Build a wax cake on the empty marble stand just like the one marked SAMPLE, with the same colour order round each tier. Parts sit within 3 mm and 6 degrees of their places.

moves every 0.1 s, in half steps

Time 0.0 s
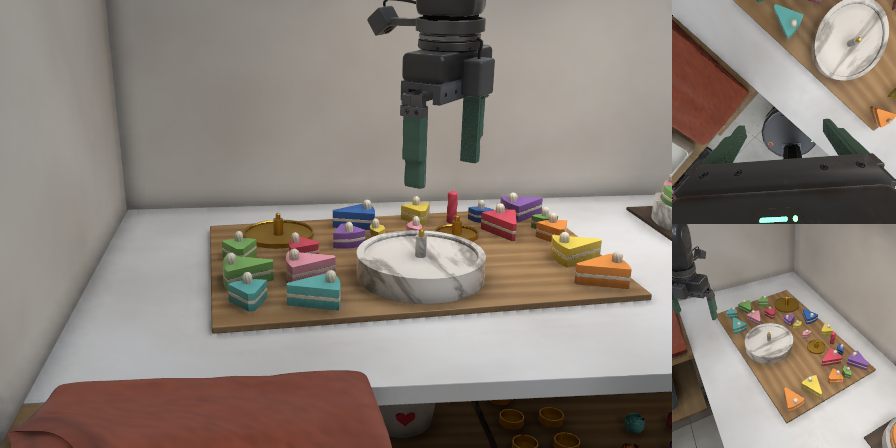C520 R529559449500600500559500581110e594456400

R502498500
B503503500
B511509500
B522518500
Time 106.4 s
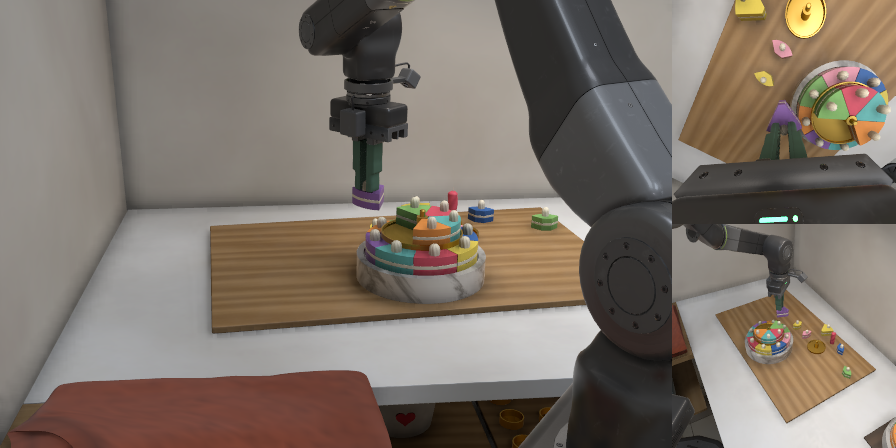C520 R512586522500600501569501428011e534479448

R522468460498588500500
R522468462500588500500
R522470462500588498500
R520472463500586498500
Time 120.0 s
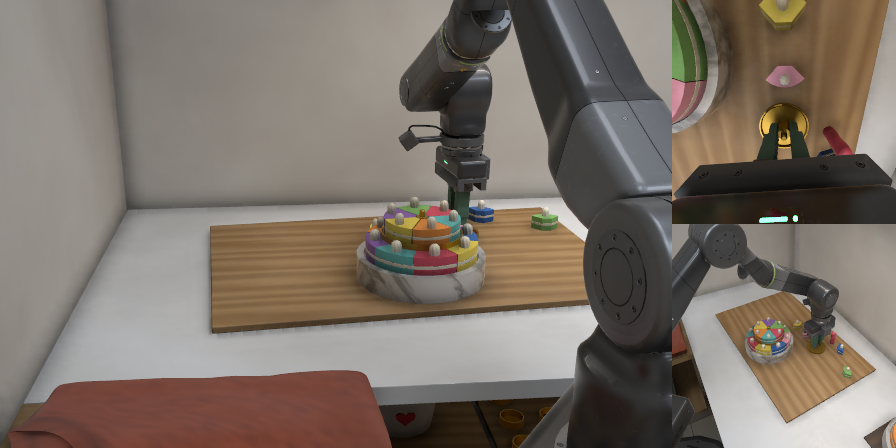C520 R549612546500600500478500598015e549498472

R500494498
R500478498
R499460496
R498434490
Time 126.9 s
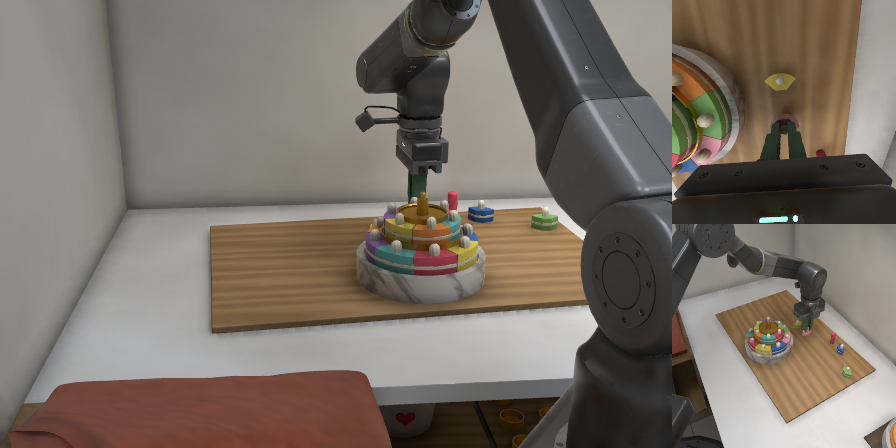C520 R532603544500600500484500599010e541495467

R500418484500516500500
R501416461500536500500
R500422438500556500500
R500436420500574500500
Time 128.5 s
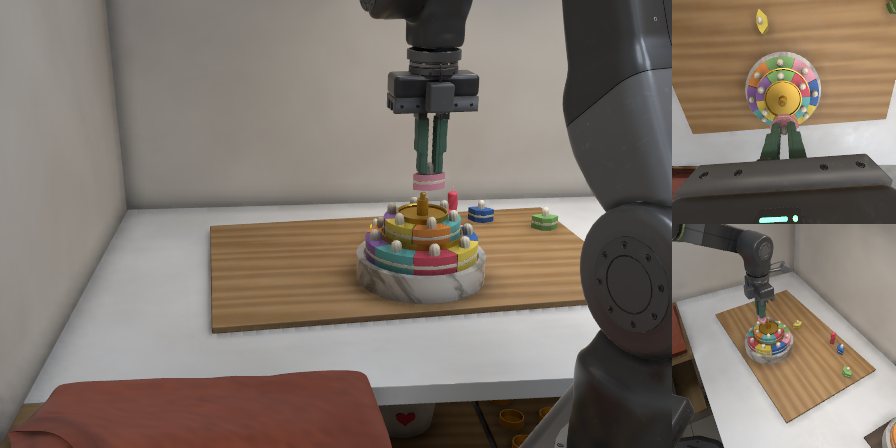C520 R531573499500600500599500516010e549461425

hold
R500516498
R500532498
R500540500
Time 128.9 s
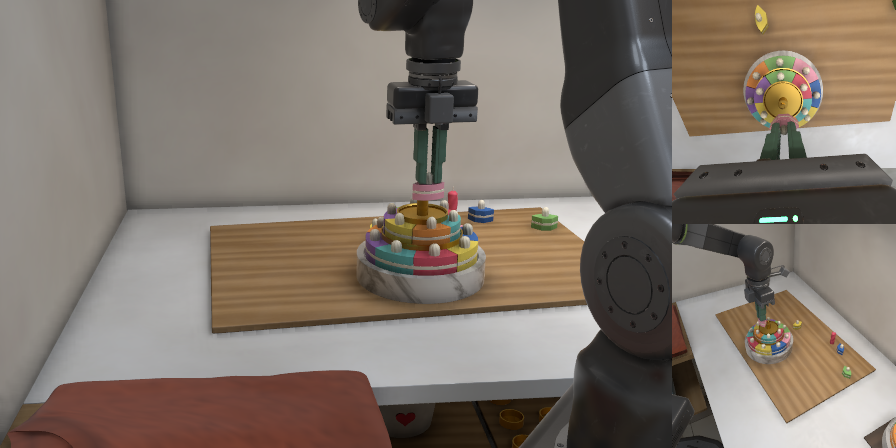C520 R531577499500600499599500516010e548462426

R500536500
R500528502
R500518502
R500514500
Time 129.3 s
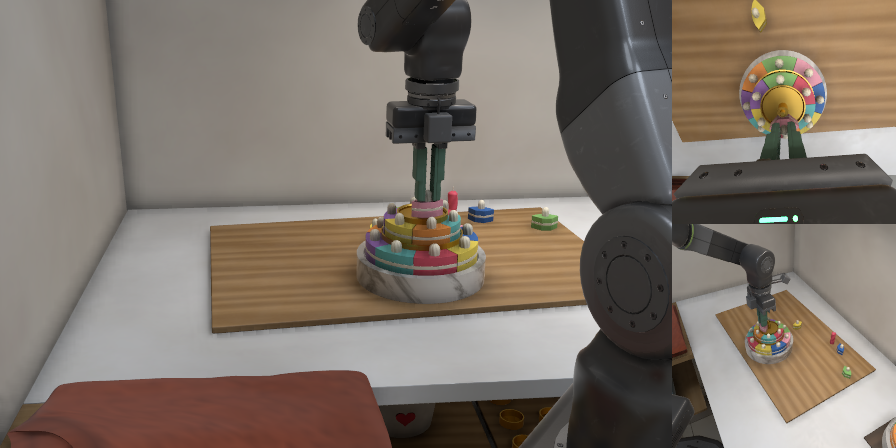C520 R531583499500600500599500517010e546464430

R500510498
hold
R500500498
hold
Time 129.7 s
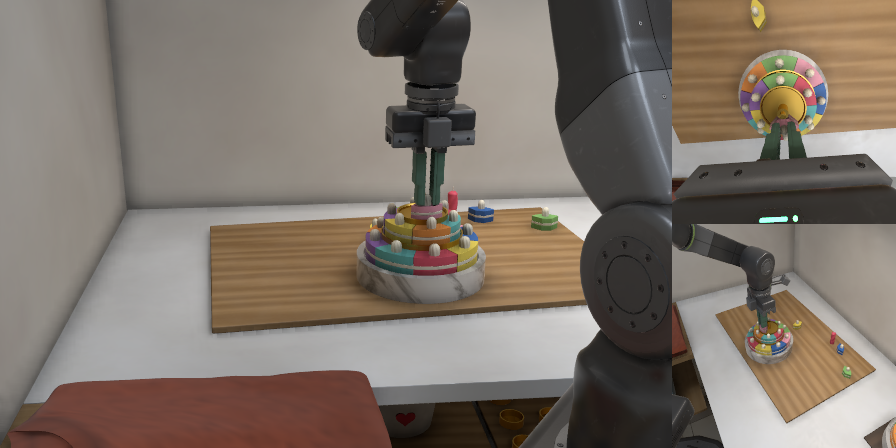C520 R531584499500600500599500516010e546465431

hold
R501500498502500500516
hold
hold
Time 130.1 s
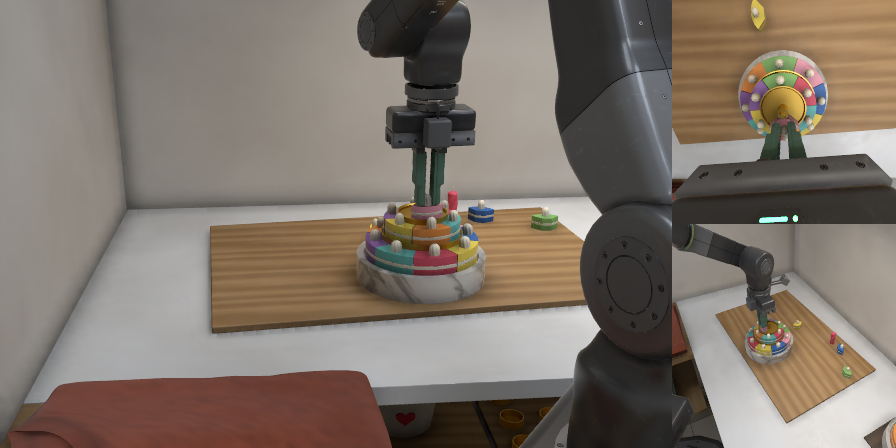C520 R531584499500600501599500517010e546465431

hold
hold
hold
R500488500500498500500
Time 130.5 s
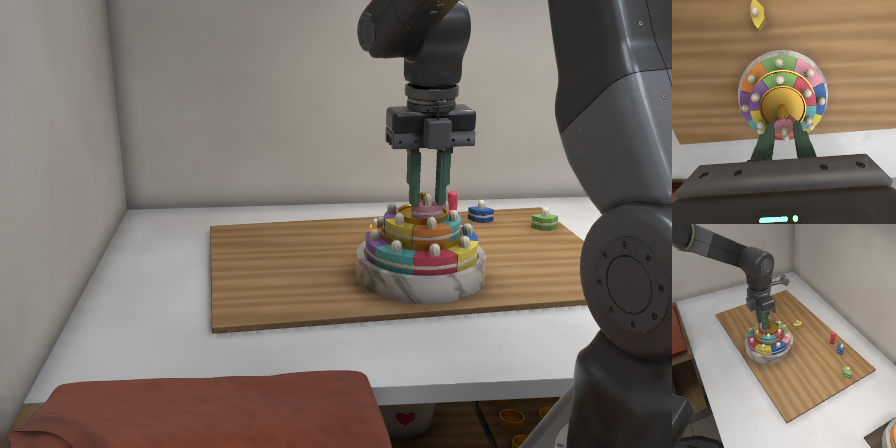C520 R531585499500600500599500516026e546465431

R500470500500496500500
R506458509500488500500
R511452520500474500500
R519464537500456500500
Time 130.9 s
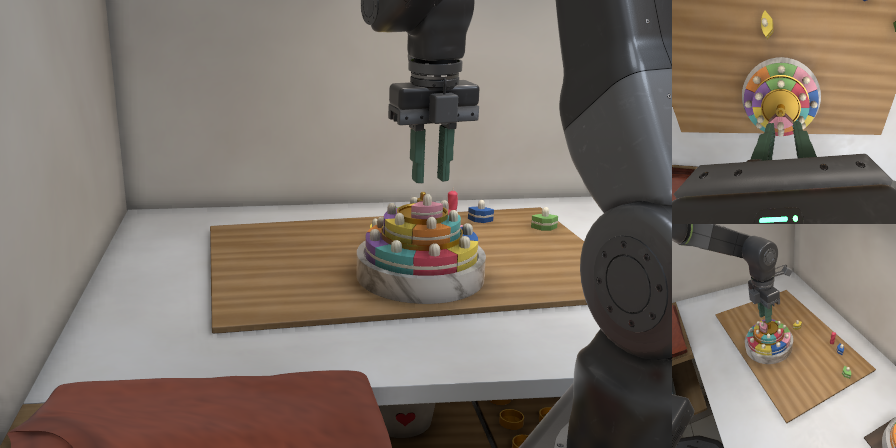C520 R533576503500600500595500530026e548463429

R525486554500436500500
R532506567500422500500
R533518572500414500500
R536524574502410500500
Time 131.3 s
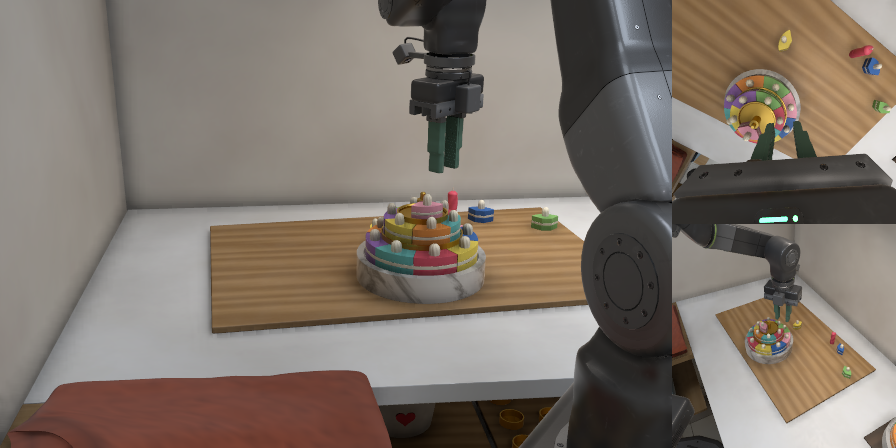C520 R539578517499600500563501578026e549468438

R536526574502410500500
R536526574502410500500
R536526574502410500500
R536524574502410500500
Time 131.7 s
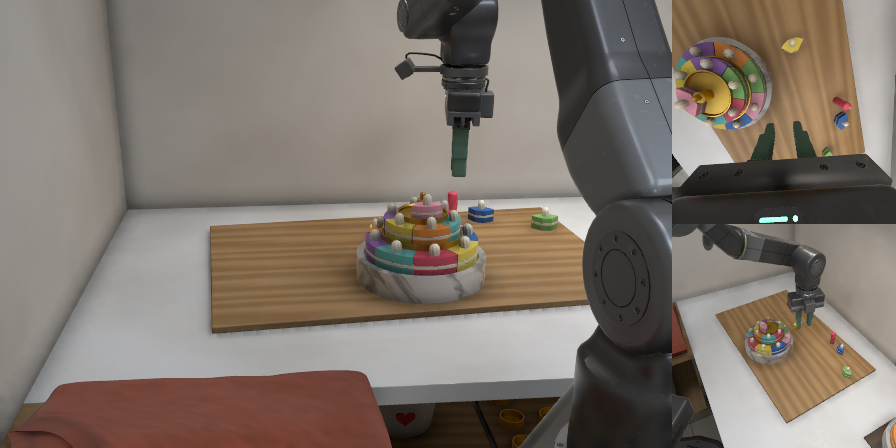C520 R547584534500600500502500600026e551477452

R536524574502410500500
R536526574502410500500
R536526574502410500500
R535526572502410500500
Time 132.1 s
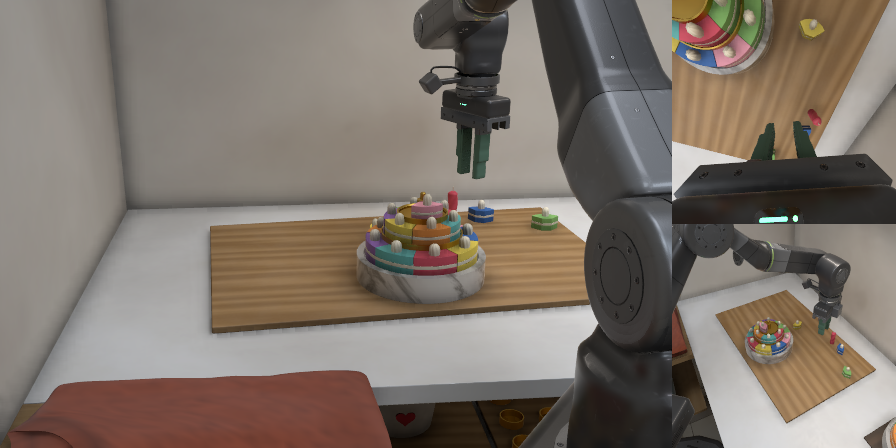C520 R555589550500600500440500580026e553488465

R535528572502412500500
R531530565500422500500
R527534553500434500500
R519532537502452500500
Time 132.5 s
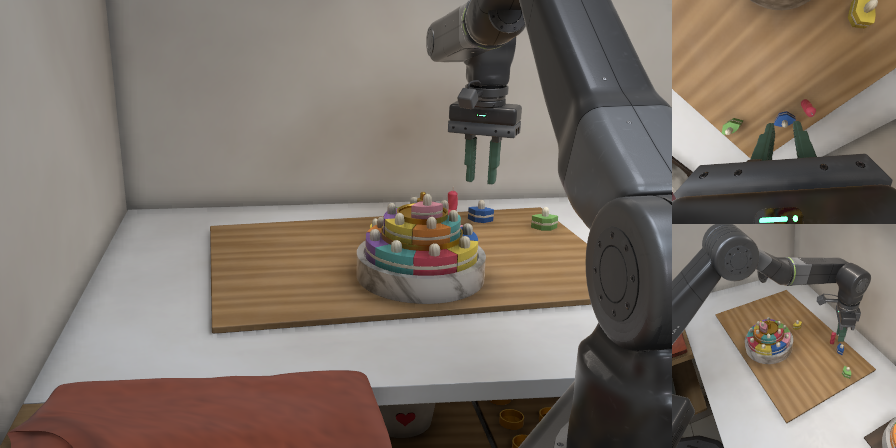C520 R561596562500600499409500541026e556503476

R511530522502472500500
R504520509502486500500
R502510501
hold
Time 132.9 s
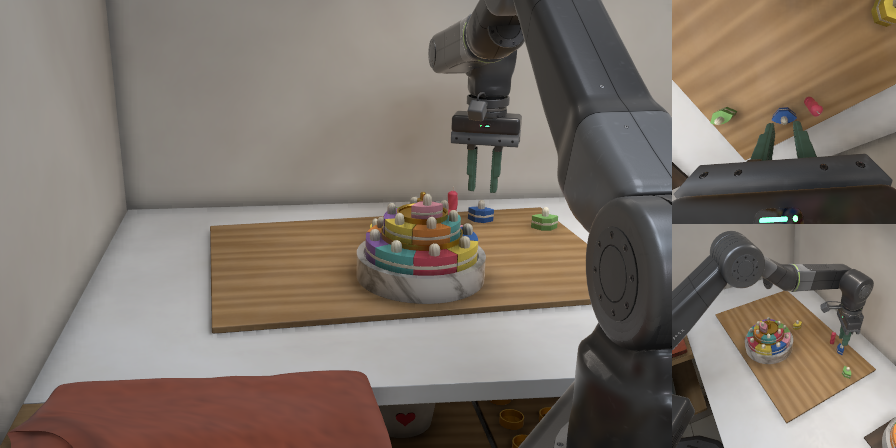C520 R563601565500600500404500528026e556507479

hold
hold
R500512498
R497528497
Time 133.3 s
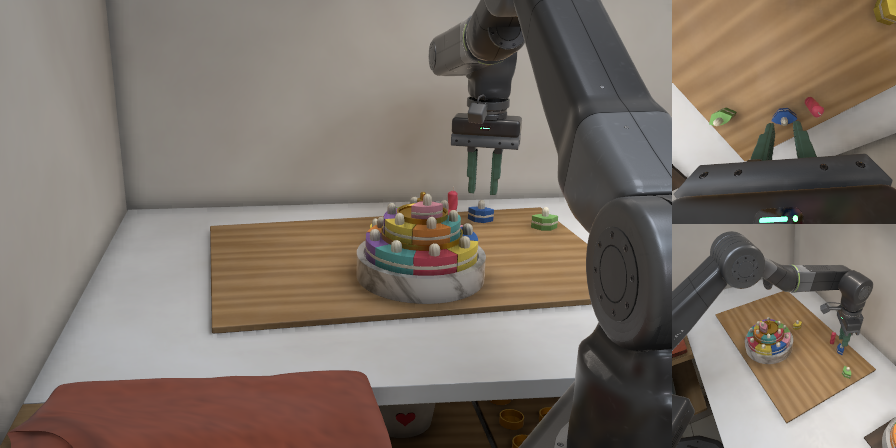C520 R563603565500600500404500528026e556508479

R499536496
R500530498500498502474
R501516498
R499504496500500500500
